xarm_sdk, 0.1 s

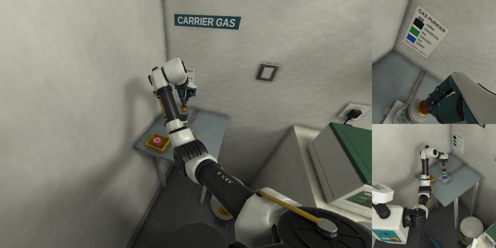R 624 -282 240, 2 0 -100, 64 -77 1, 0, tips 15 42 124, 24 49 125, 6 47 123, -10 40 62, -21 40 56. Base. Head -25 40. Camera 79 -36 618, 67 -32 -67, -42 -91 1
arm.set_servo_cartesian([624.0, -281.7, 239.9, 179.3, -0.6, 40.1])
arm.set_gripper_position(0)
arm.move_thumb(15.1, 41.9, 123.6)
arm.move_index(23.8, 49.4, 125.5)
arm.move_middle(5.5, 47.2, 123.5)
arm.move_ring(-9.9, 40.5, 62.0)
arm.move_little(-21.3, 39.6, 56.4)
base.move(0.0, 0.0, 0.0)
head.move(-24.8, 40.3)

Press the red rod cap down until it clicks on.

arm.set_servo_cartesian([623.4, -281.3, 220.3, 180.1, 0.1, 40.2])
arm.move_thumb(16.1, 53.9, 119.6)
arm.move_index(21.4, 43.2, 122.6)
arm.move_middle(5.6, 43.9, 121.8)
arm.move_ring(-9.9, 41.3, 61.1)
arm.move_little(-21.0, 39.5, 56.4)
base.move(0.0, -0.1, 0.0)
head.move(-24.7, 40.3)
